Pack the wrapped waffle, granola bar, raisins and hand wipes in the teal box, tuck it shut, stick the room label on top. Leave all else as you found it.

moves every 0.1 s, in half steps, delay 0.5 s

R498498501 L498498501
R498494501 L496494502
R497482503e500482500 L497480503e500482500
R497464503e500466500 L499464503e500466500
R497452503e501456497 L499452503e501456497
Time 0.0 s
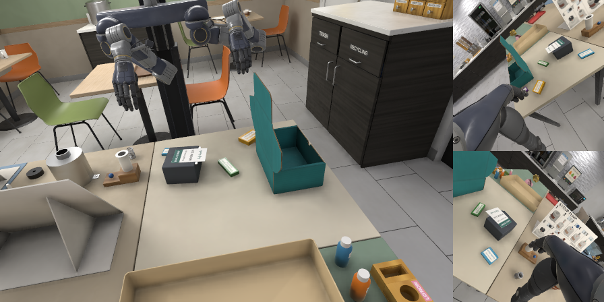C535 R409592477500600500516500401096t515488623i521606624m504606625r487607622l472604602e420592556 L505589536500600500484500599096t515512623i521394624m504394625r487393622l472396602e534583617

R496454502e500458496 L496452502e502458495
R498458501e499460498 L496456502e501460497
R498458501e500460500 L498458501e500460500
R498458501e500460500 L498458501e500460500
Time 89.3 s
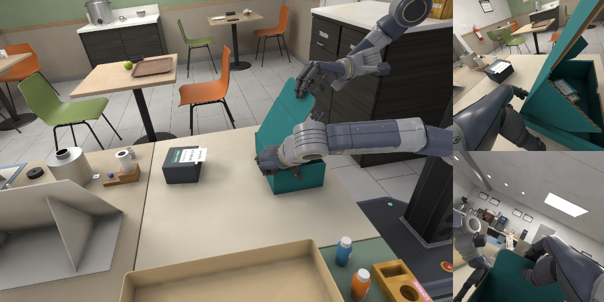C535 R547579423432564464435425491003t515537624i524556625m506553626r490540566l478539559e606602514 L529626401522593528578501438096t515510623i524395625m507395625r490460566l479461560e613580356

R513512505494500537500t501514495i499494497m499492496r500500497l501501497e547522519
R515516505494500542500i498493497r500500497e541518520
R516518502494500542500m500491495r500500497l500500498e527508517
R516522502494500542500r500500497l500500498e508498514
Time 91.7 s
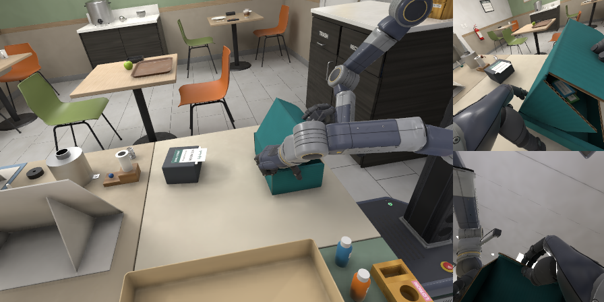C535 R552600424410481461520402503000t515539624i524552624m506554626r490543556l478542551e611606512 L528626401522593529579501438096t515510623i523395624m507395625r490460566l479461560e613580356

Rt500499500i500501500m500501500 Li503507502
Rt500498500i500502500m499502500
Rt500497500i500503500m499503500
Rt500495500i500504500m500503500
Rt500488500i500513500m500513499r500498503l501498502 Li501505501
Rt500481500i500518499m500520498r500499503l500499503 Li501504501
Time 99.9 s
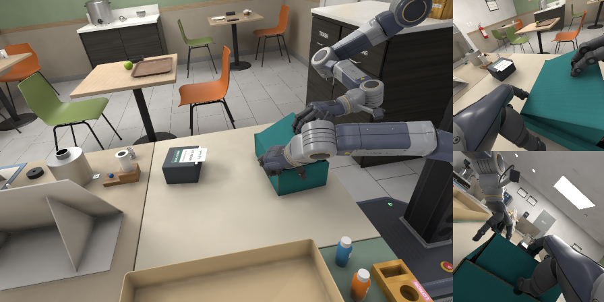C535 R552615430438578488424437485048t515516624i524579626m506580625r490540566l479539559e594589518 L531625400520593530581501442096t515510623i524399626m507395625r490460566l479461560e616582354

R504516500507500469500m500497499l500500501e494496492 L500458470
R504516500504500474500m499496500e495498493 L507450456
R503514501503500481500 L514448446
R503510501502500488500 L520450440
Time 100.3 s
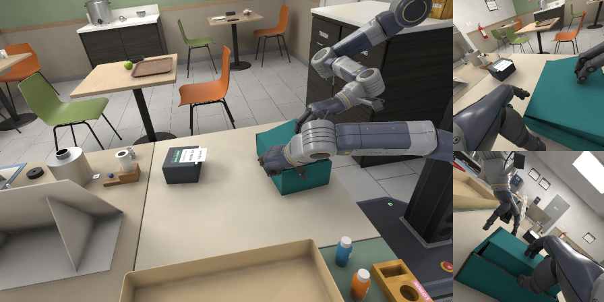C535 R556618431461592492410460483041t515522624i524577625m507579625r490540565l478539558e594589518 L531624400521593530581500442096t515510623i524398625m507395625r490460566l479461560e616582353

R503508501501500493500 L522454439
R501506502 L519464451
R501506502 L514476466
Ri500500499m501498499 L508486484
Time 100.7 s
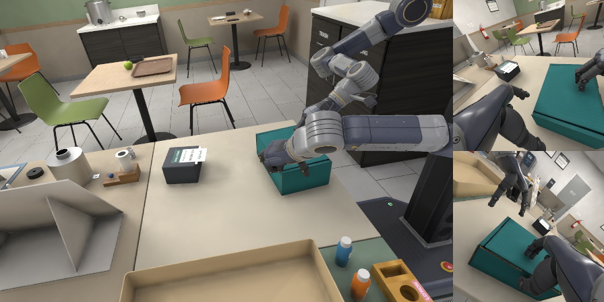C535 R558622431482598496403481482046t515517624i524577626m506578625r490540566l478539559e593587516 L531615392520593530581501442096t515510623i524398626m507395625r490460566l479461560e616578350

hold
R503506501
hold
Rm500499501
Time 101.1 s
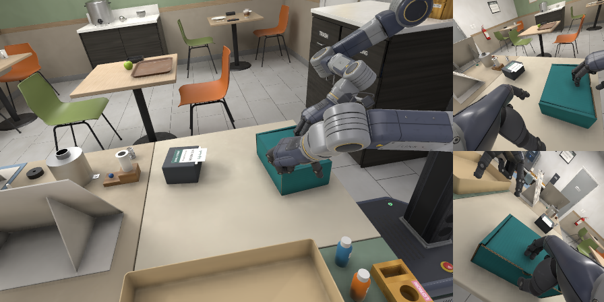C535 R558623431486599497403485482045t515517624i524577626m506577625r490540566l478539559e592587516 L535607380520593530581501442096t515510623i524398626m507395625r490460566l479461560e620575344

hold
R503498503i499500501 L514496498497500503500e512500488
R503484503m500499501 L535494496496498506500
R503468507501496497500 L556490494494494507500
R504458516502490495500m500501500 L575484493492492508500
R507452527502486490500i501500500e492472532 L588478493489492511500
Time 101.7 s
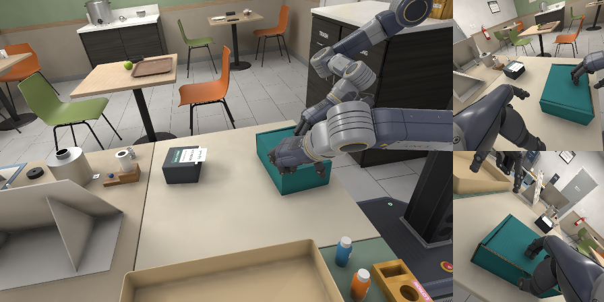C535 R558623431485599497403485482045t515517624i524577625m506577624r490540566l478539559e592587516 L536606378521593530581501442096t515510623i524398626m507395625r490460566l479461560e620574344

R506444541504480488500e494464544 L598474496488490512500e591526473
R509440557505476487500e502466558 L602472501484488509500
R509442574505472487500e515468572 L603470507482486508500
R509448589505472487500e531474585 L592468512481486506500
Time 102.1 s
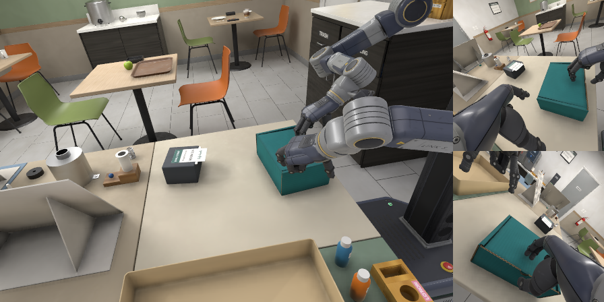C535 R558620431487599498403486480045t515517624i523577626m506576626r490540566l478539559e592586516 L542605377517595527582502443096t515510623i524398626m507395625r490460566l479461560e628578339

R511452604504474488500e549480592 L573470515482488503500
R513458614501476493500e568488595 L557474517484488502500
R514464618499480498500e583496591 L545478520484488502500
R516470610498486501500 L532484515487490501500
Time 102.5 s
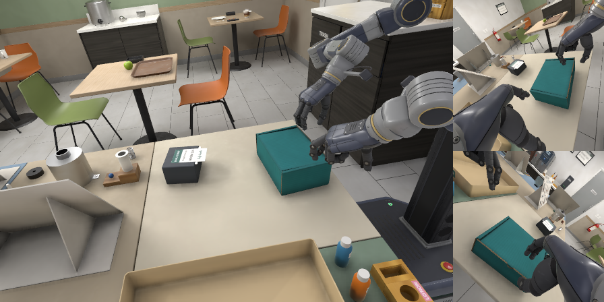C535 R560608440495600499406495466046t515517624i524577626m506577625r490540566l478539559e591580525 L562600375507598519587504450096t515510623i524398626m507395625r490460566l479461560e648584333

R517478597499488503500
R515486578499490503500 L503498501
R510490561499492503500
R508494540
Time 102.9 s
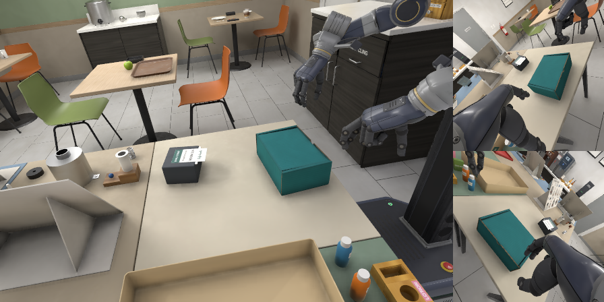C535 R562598461503600502415503448046t515517624i524577626m506577625r490540566l478539559e602575545 L578593378500600506591502459096t515510623i524398626m507395625r490460566l479461560e659584331

R503496518
R502498504
hold
hold
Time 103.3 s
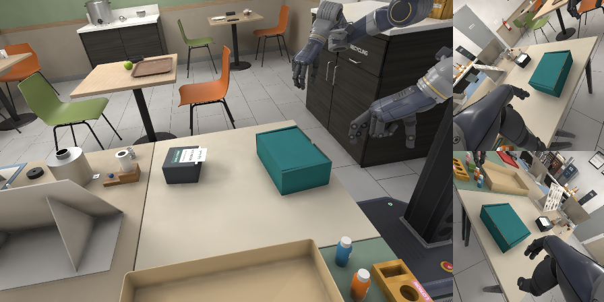C535 R566593483500600500420500440046t515517624i524577626m506577625r490540566l478539559e621578558 L582591379500600500593500463096t515510623i524398626m507395625r490460566l479461560e659583330

B504500501
B515500505
L500500500 B527500509
B533501511
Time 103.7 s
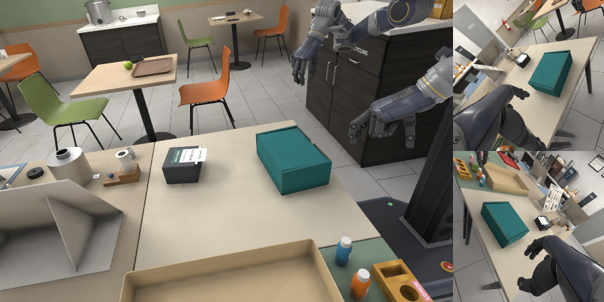C535 R566592488500600500421500438046t515517624i524577626m506577625r490540566l478539559e626579560 L582592379500600500593500463096t515510623i524398626m507395625r490460566l479461560e659583330

B530501509
B518500505
hold
hold
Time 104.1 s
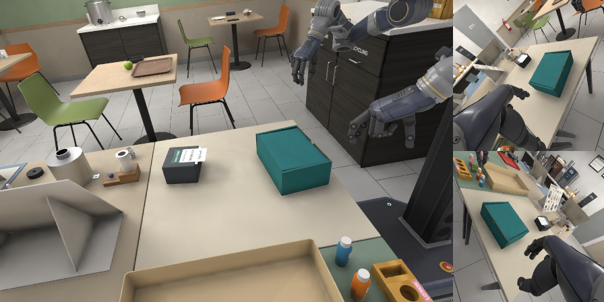C535 R565591487499600500421499438046t515517624i524577626m506577625r490540566l478539559e622579559 L581591379499600500593501464096t515510623i524398626m507395625r490460566l479461560e657583330

hold
hold
hold
hold
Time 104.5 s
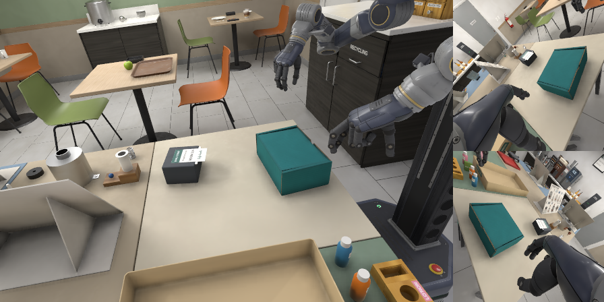C535 R549593481501600500423501436046t515517624i524577626m506577625r490540566l478539559e608578556 L568593373501600501594499466096t515510623i524398626m507395625r490460566l479461560e648583327

hold
hold
hold
R499500498t500501500i500498500m500499500
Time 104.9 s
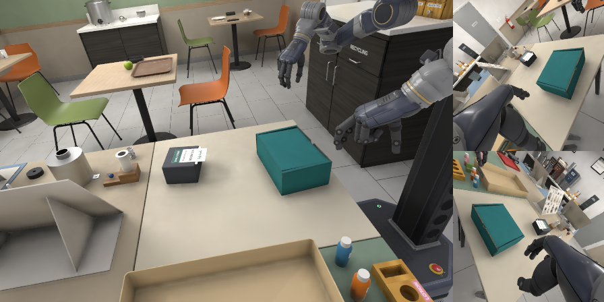C535 R553591482499600500423499436046t515517624i524577626m506577625r490540566l478539559e608578556 L572591374499600500594501466096t515510623i524398626m507395625r490460566l479461560e649583327

R486508488499506503500t500505500i500494500m500495500
R476518478498510505500i500494500
R465526467497516508500t500505500i500494500m500495500
R457532459496520512500t500504500m500496500
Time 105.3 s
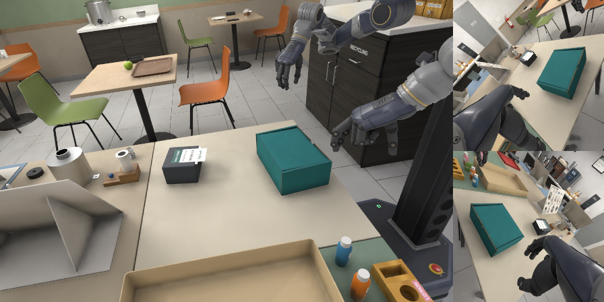C535 R551592482500600500423500436046t515517624i524577626m506577625r490540566l478539559e608578556 L570592374500600500594500466096t515510623i524398626m507395625r490460566l479461560e648583327

R442536450495524515500t501504499i499497499m500498499r500500499
R430542441494528518500t500502500i500499500m500499500r499500500
R420544434496530521500e453530439
R417544431495530524500i500501500e452528431
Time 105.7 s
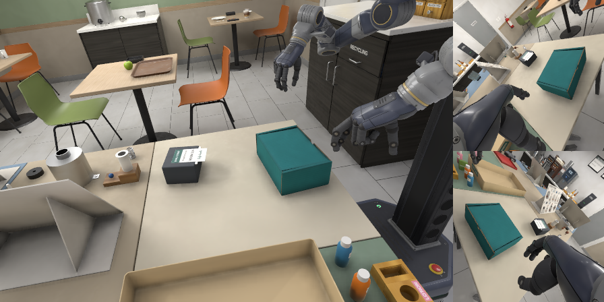C535 R548594480498600499421498439038t515520624i524573626m506573625r490540566l478539559e606580554 L570592374500600500594500466096t515510623i524398626m507395625r490460566l479461560e648583327

R412542430494530526500e456530425
R411540431494528526500r501500500e460528419
R409538434493526529500e465522417
R408536436492526532500e469518415
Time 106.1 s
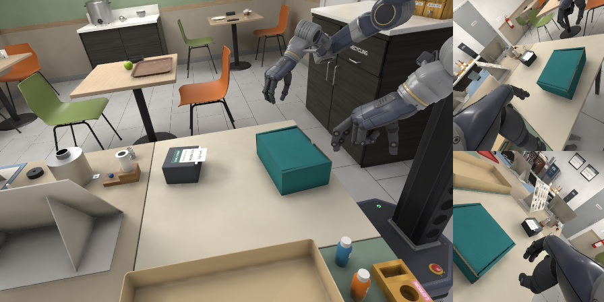C535 R535602469488599497412488454030t515525624i524568625m506570625r490540566l478539559e599586545 L571591374500600500594500466096t515510623i524398626m507395625r490460566l479461560e648583327

R410534440492524532500e468510414
R415534442493522529500e470504413
R427530450494518526500e475498419
R440524460493514525500e479492429
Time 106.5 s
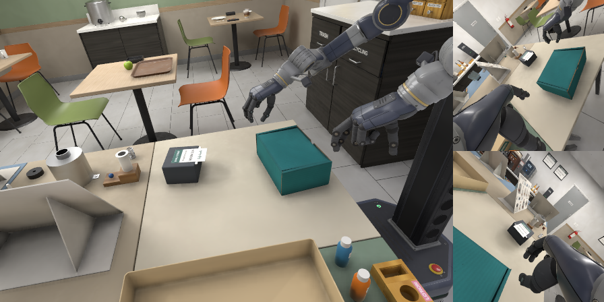C535 R515611454471596498407471475030t515524624i524569625m506570625r490540566l478539559e588591530 L570592374500600500594500466096t515510623i524398626m507395625r490460566l479461560e648583327

R454516472493510520500
R466512480495508515500
R480506489
R493500499499502503500
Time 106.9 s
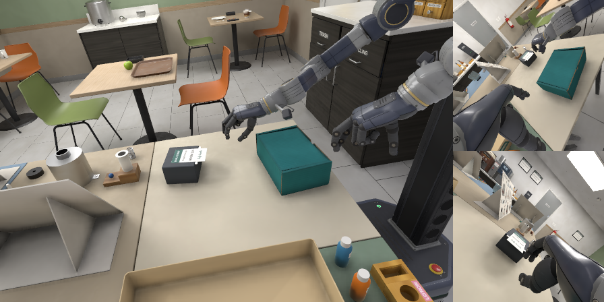C535 R494619440451587501413451493030t515524624i524569625m506570625r490540566l478539559e581593511 L570592374500600500594500466096t515510623i524398626m507395625r490460566l479461560e648583327

hold
hold
hold
hold
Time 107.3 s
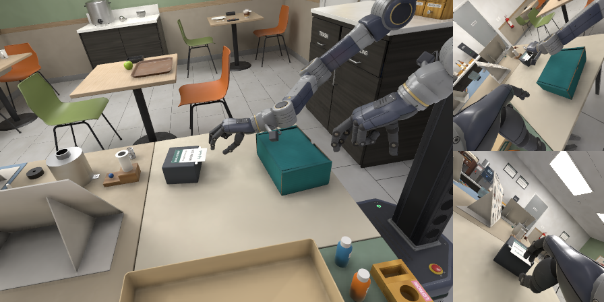C535 R483624433440580502420440502030t515524624i524569625m506570625r490540566l478539559e578592498 L570592374500600500594500466096t515510623i524398626m507395625r490460566l479461560e648583327

hold
hold
R502498504
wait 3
R496502502
R490504502
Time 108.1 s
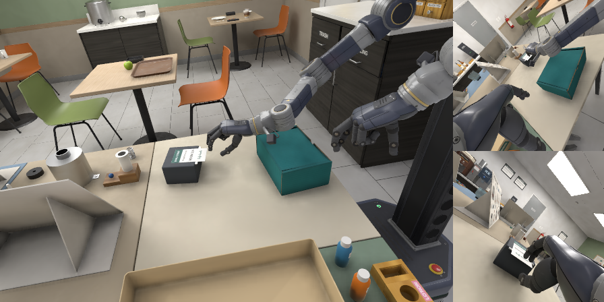C535 R481624432439579502421439503030t515524624i524569625m506570625r490540566l478539559e577591497 L570592374500600500594500466096t515510623i524398626m507395625r490460566l479461560e648583327

R484506502
R479506502
R474506504
R471504503
R471502503
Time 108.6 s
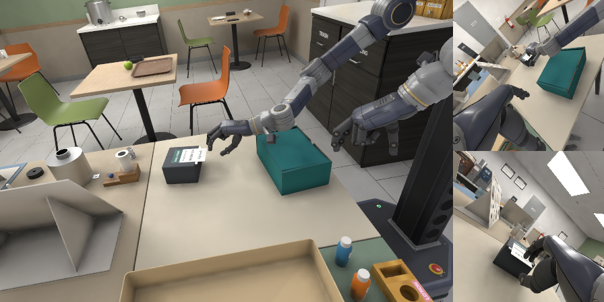C535 R481624433439579503421439503030t515524624i524569625m506570625r490540566l478539559e577591497 L571592374500600500594500466096t515510623i524398626m507395625r490460566l479461560e648583327

R473498503
R480498504
R486498502
hold
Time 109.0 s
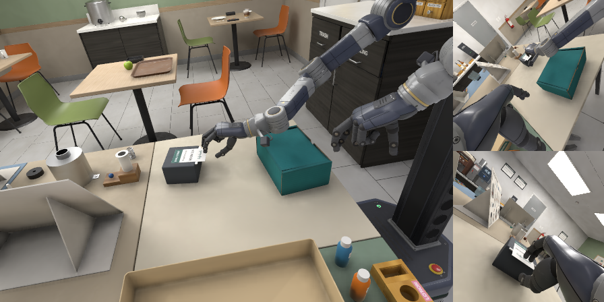C535 R476626433439579503421439503030t515524624i524569625m506570625r490540566l478539559e576589494 L570592374500600500594500466096t515510623i524398626m507395625r490460566l479461560e648583327

hold
hold
hold
Rt500505500i500495500m500495500 Lt500488501i500506500m500509500
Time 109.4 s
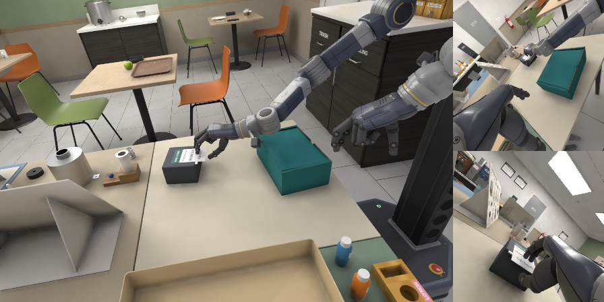C535 R470626433439579502421439503030t515524624i524569625m506570625r490540566l478539559e574586490 L570592374500600500594500466096t515510623i524398626m507395625r490460566l479461560e648583327

Lt500484501i500510500m500512500
Rt500505500i500495500m500495500 Li500510499m500512500
Rt500505500i500495500m500495500 Lt500488500i500509499m500512500
Rt500504500i500495500m500495500 Lt500487500i500511500m500512500
Rt500504500i500495500m500495500 Lt500487500i500513500m500512500
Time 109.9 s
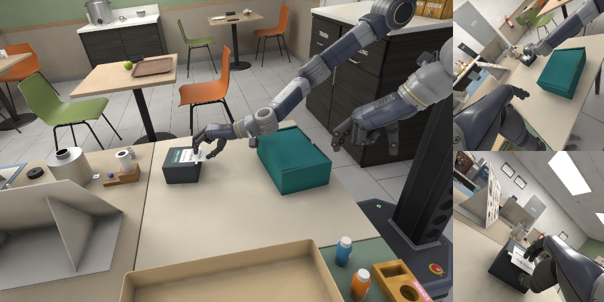C535 R469626433439579502421439503030t515524624i524569625m506570625r490540566l478539559e573586489 L571592374500600500594500466096t515510623i524398626m507395625r490460566l479461560e648583327

Rt500505500i500495500m500494500 Lt500496500i500512500m500511500
Rt500505500i500495500m500495500 Lt500498500i500505500m500505500
Rt500501500i500495500m500499500 Lt500498500i500504500m500504500
Rt500502500i500498500m500497499 Li500501500m500501500l500500499
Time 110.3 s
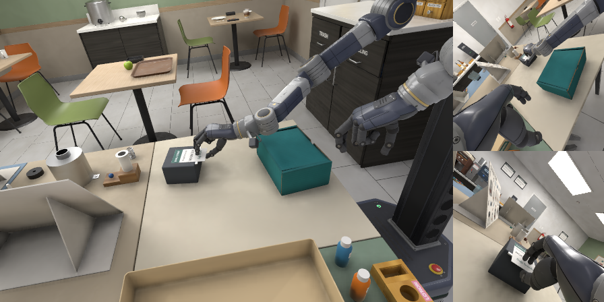C535 R469626433439579502421439503019t515530624i524563625m506564625r490540566l478539559e573586489 L570592374500600500594500466069t515494624i524410625m507410625r490460566l479461560e648583327

Rt500507498i499497499m500495498 Lt500499500i500502500m500502500l501500500
Rt501512496i499496498m499494497r500500497l501500498 Lt500497500i500502500m500502500
Lt500491498i500505499m500505499r500500498l500500498
Rm499493497r500500497l501500497 Lt500499500i500499500m499500500r500500501l500501500
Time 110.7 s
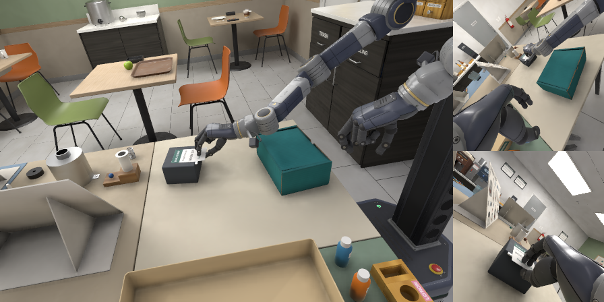C535 R469626433439579502421439503009t515534625i524557626m507559627r490540566l478539559e573586489 L571592374500600500594500466045t515483625i524424625m507423625r490460566l479461560e648583327

R502504504500502500500t501507498i499494498m500493497r500500497 Li500499500m500499500r500500501l500500501
R502504504t501507498m500492497l500500498 Ll500500501
Rt501508497i498493497r500500497l500500498 Lt500502500
Rt501509497i498493497m499491496r500500497l500500498
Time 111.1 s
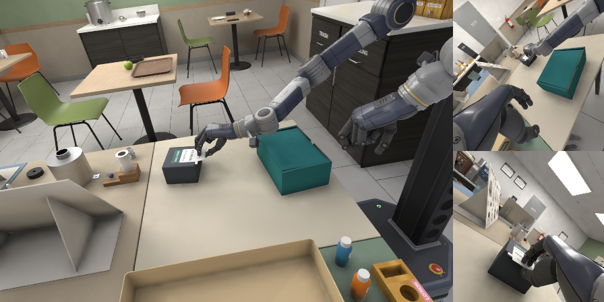C535 R469626433438579502421438503006t515537624i524556626m506559626r490540564l479539558e573586489 L571592374500600500594500466039t515480625i524426625m507426625r490460566l479461560e648583327

Rt501510497i498492497l500501498
Rr499501498l500501498
Rm500491496r499501498l500501498
hold
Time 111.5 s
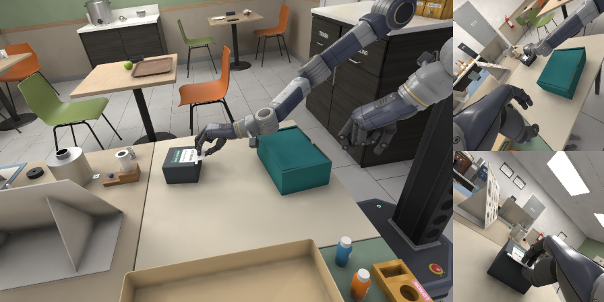C535 R469626433438578503422438504004t515539623i524556625m506558626r491540561l479540555e573586489 L571592374500600500594500466039t515480624i524426625m506426625r490460566l479461560e648583327

R502502504t502508498r500501499l500501499
R501498502
R501490502
R501480502t501507497r500501499
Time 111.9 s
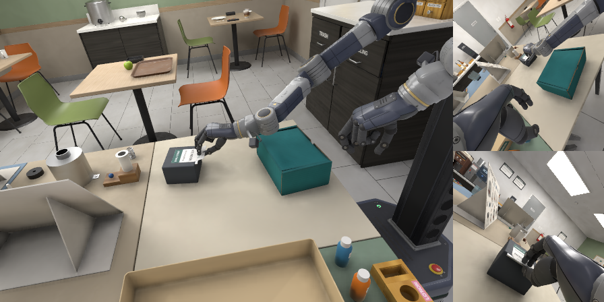C535 R469625433438578503422438504002t515540623i523556625m506558626r490540558l479540553e573586488 L571592374500600500594500466039t515480624i524426625m507426625r490460566l479461560e648583327

R505468502t501508497i499492497m499493497l500500499 L493502509500502500500
R509452501 L480508524500504500500
R516444502498498501500e493490525 L463516537500510500500
R523440503499496503500 L448522548501518502500
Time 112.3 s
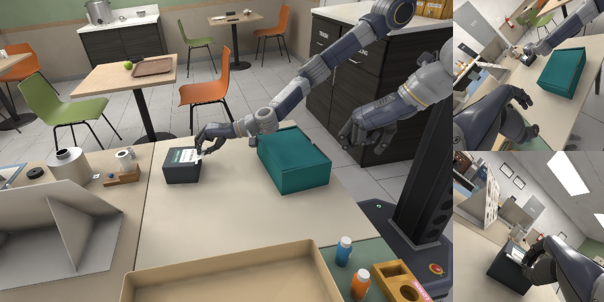C535 R469625433438578503422438504000t515541623i523555625m507556625r490541557l478541552e573586489 L571592374500600500594500466039t515480624i524426625m507426625r490460566l479461560e648583327

R536446502500494504500i499495498m500497499r500501500 L439526556499526503500
R553458502499490509500 L432530561499532503500
R570466501498486512500 L434530560501534502500
R587472501499484513500e533536558 L441526555501534502500
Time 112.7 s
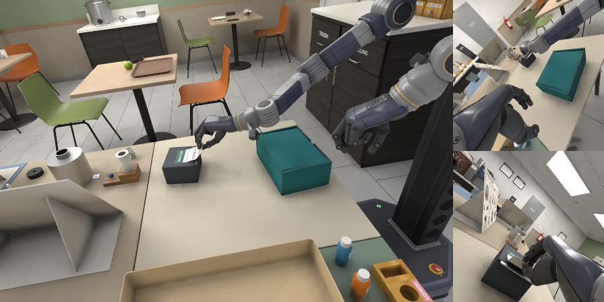C535 R470617433438579503421438504000t515541623i523552624m506553624r490542556l478542551e573585491 L567593377500600501593500464039t515480624i524426625m507426625r490460566l479461560e646583328

R602476501498482516500e544540558 L452520546501530502500
R614482498498482516500t500509497e555544555 L464514533502526504500
R621480495497482514500e560544544 L478508520502518504500
R625478493498486512500e560540534
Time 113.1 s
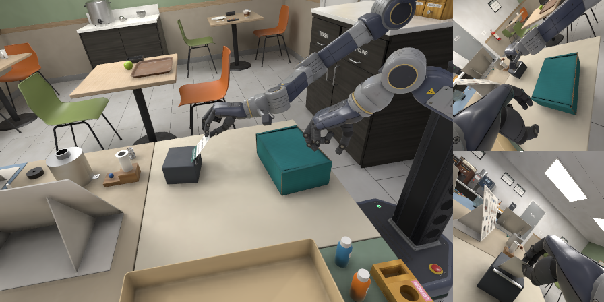C535 R479607433434576498424434499000t515541623i523552624m506553624r490543556l478542551e574587500 L553599389500600501584500445039t515480624i524426625m507426625r490460566l479461560e632582331

R623476494499490509500e554536521
R621480493500494506500e548532510
R608488494500498504500e542528502
R591498495500498504500e537522500 L501498502
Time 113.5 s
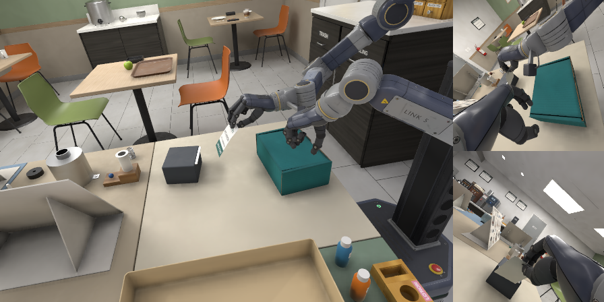C535 R501601432427568488433426491000t515541623i523552624m506553624r490543556l478542551e584596513 L543604398499600501570502428039t515480624i524426625m507426625r490460566l479461560e620581336

R574506495e530516500
R559512497
R540512498
R517506499501500502500
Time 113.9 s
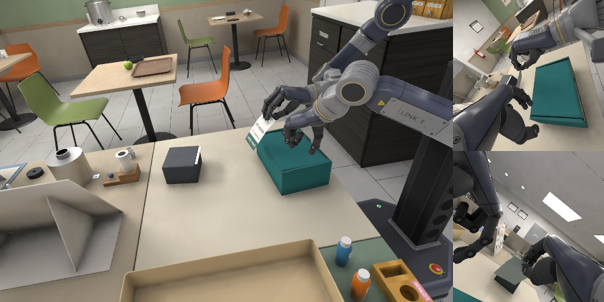C535 R527596430424563483439422487000t515541623i523552624m506553624r490543556l478542551e596604518 L542604398499600502569502427039t515480624i524426625m507426625r490460566l479461560e619581336

R504502500
hold
hold
Rt499508497
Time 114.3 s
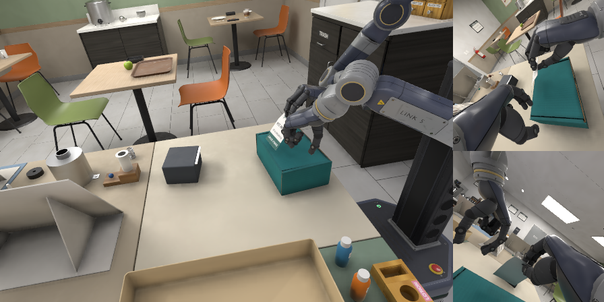C535 R542598429423562482440421487000t515541623i523552624m506553624r490543556l478542551e604608518 L542604398499600502569502427039t515480624i524426625m507426625r490460566l479461560e619581336

R503500501
R503508501 L502502504498502501500
R505516502 L500504506
R508524503 L499508509
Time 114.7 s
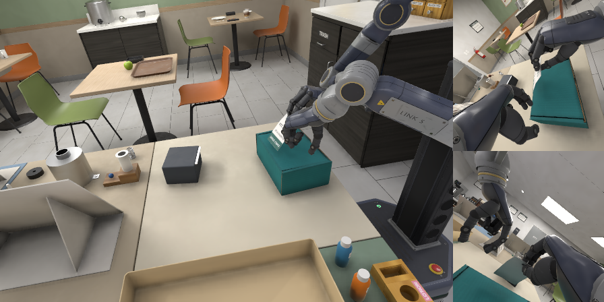C535 R543598429423561482440421486000t515541623i523552624m506553624r490543556l478542551e604608518 L542604398499600502569502427039t515480624i524426625m507426625r490460566l479461560e619581336

R513530505499500498500 L499512513
R519534505 L498516522
R522536506 L498518531e485500511
R523538508 L494520544
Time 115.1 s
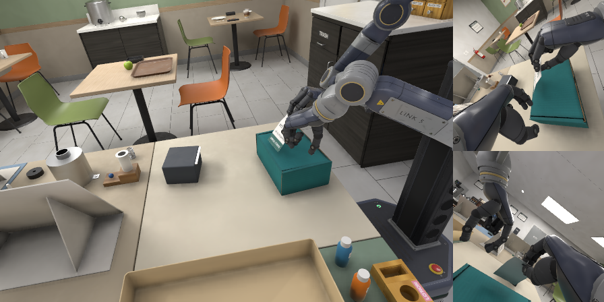C535 R543600429423561482440421486000t515541623i523552624m506553624r490543556l478542551e605608519 L542604398498600501568502427039t515480624i524426625m507426625r490460566l479461560e619581337

R523538508 L490522554
R522536506502500499500 L489524567
R519534505 L489526572
R514528503 L488526566500500500500
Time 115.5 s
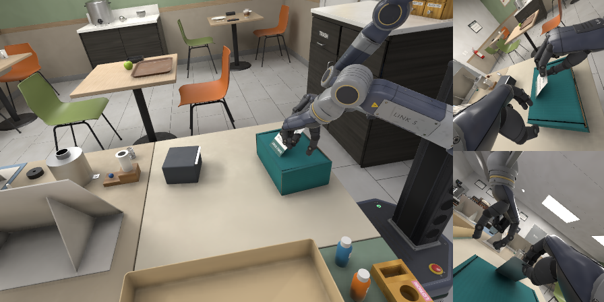C535 R546607430423562482440421486000t515541623i523552624m506553624r490543556l478542551e606608521 L542608402499600501568502427039t515480624i524426625m507426625r490460566l479461560e618582338

R510520502 L490526554e473502529
R507512501 L494524537
R504506500 L498522522
R504502500 L501522513
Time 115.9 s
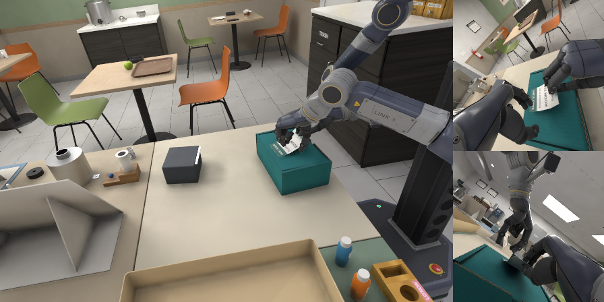C535 R550614431423562482440421486000t515541623i523552624m506553624r490543556l478542551e607608523 L539612413499600501568501427039t515480624i524426625m507426625r490460566l479461560e612583343

L500518506
L501512502
L503514501i500499500
hold
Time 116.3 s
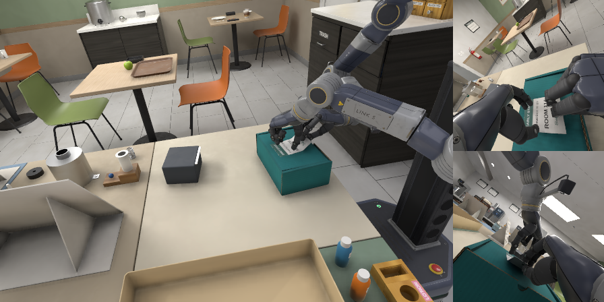C535 R552619431424562482440422486000t515541623i523552624m506553624r490543556l478542551e607608523 L537619425499600501568501427039t515480624i524426625m507426625r490460566l479461560e606584349

hold
Rt499504498i499497499m500498499 Lm500498501
R500494500t501500500i500499500m500499500
Rt500499500i500502500m500502500 Lt499498501i500499501m499498502
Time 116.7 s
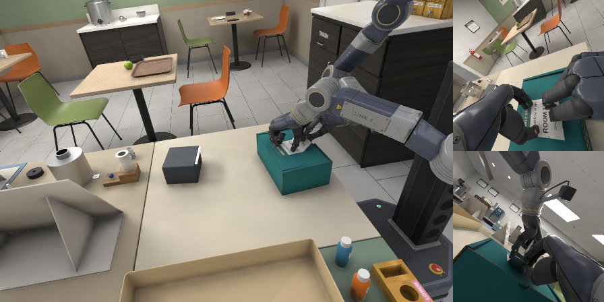C535 R552619431424562482440422486000t515541623i523552624m506553624r490543556l478542551e607608523 L537621426499600501568502427040t515482624i524426625m507427624r490460566l479461560e606586351

R500494500t500498500i500503500m500503500
R498492501t500497500i500505500m500505500 Lm499497502
R497492499t500492500i501509501m500509501r500499502l500499501 Lt500497500i500499500
R497494499t500483500i501516501m500516501r500498504l501498505 Li500499500
R497494499t500481500r500499503l500499504 Lm500496501
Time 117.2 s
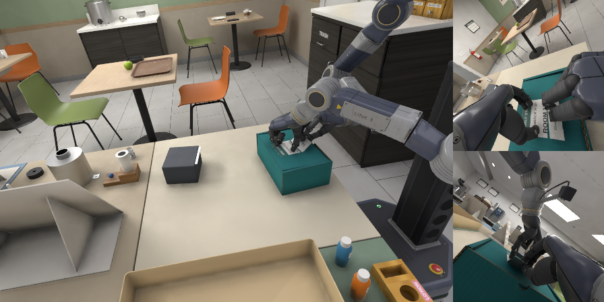C535 R552619431424562482439422486000t515541623i523552624m506553624r490543556l478542551e607608523 L537621426499600501568502427040t515482624i524426625m507427624r490460566l479461560e606586351

R497494499t501483499i500509500r500499506l501498504 Lt500497499m501496501
R497494499t501490499l501499504
R500494500r500499505l501499504
R500494500i500501500r500500502 Lm501495502
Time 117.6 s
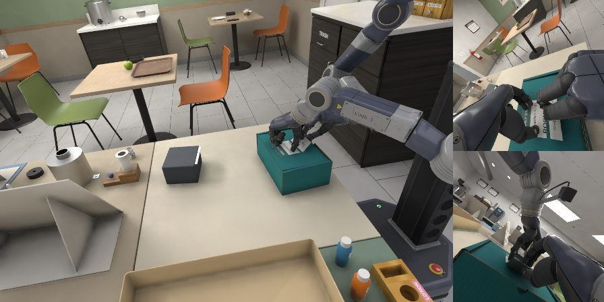C535 R552618431424562482440422486008t515535624i523558624m506559625r490543556l478541551e607608523 L537621427498600501568502427040t515482625i524426626m506427625r490460566l479461560e606586351

R504494500t501497501r500500502 Lt500496500
R510494502t501499501 Li500500499
R519496505t501502501
R529496507t500503500l500500501 Lm500494502
